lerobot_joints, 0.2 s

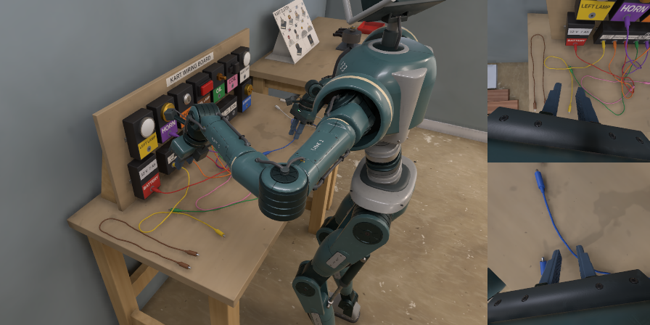R joints 3 62 -32 115 60 -59 -21, 362 -270 38, 21 30 -93, 83 -56 0, 28. L joints 48 87 -47 121 79 -64 20, 444 367 274, 48 -12 -87, -25 -97 0, 28. Torso joints 458. Base. Camera -104 1018 882, 39 -71 -59, -88 -48 -1
{"right_j1.pos": 3.0, "right_j2.pos": 61.6, "right_j3.pos": -31.5, "right_j4.pos": 114.8, "right_j5.pos": 59.6, "right_j6.pos": -59.4, "right_j7.pos": -21.3, "right_grip.pos": 25, "left_j1.pos": 48.0, "left_j2.pos": 87.2, "left_j3.pos": -46.6, "left_j4.pos": 120.7, "left_j5.pos": 79.3, "left_j6.pos": -64.2, "left_j7.pos": 20.1, "left_grip.pos": 25, "t1.pos": 457.6, "forward.pos": 0.0, "left.pos": 0.0, "turn_left.pos": 0.0}

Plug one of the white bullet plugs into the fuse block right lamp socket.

{"right_j1.pos": -0.7, "right_j2.pos": 64.8, "right_j3.pos": -25.5, "right_j4.pos": 113.6, "right_j5.pos": 60.5, "right_j6.pos": -54.4, "right_j7.pos": -11.0, "right_grip.pos": 25, "left_j1.pos": 48.0, "left_j2.pos": 87.2, "left_j3.pos": -46.6, "left_j4.pos": 120.7, "left_j5.pos": 79.3, "left_j6.pos": -64.2, "left_j7.pos": 20.2, "left_grip.pos": 25, "t1.pos": 457.6, "forward.pos": 0.1, "left.pos": 0.1, "turn_left.pos": 0.0}
